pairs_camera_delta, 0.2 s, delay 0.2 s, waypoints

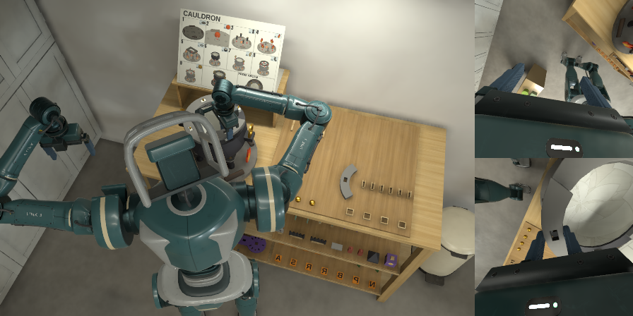R -38 -93 1482, 4 55 83, -48 -72 50, 36. L -514 -14 1308, 4 55 84, 99 -11 3, 110. Base. Camera 1469, -4 -55 -84

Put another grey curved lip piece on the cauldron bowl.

R: position x=+2 y=+6 z=+7 rotation rx=+0.1 ry=-0.1 rz=+0.4 grip=-36 | L: position x=+0 y=+0 z=+0 | base forward=+0 left=+0 turn_left=+0.0
